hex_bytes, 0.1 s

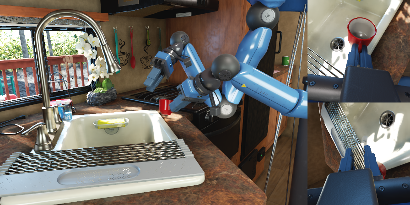R -18 162 872, -53 68 -51, 22 69 69, 22. L 66 221 799, -58 63 52, 78 26 57, 5. Camera 339, -1 25 97, 100 2 0

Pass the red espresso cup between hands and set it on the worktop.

800800800800800800C327A78CC7BE80B850725FEE
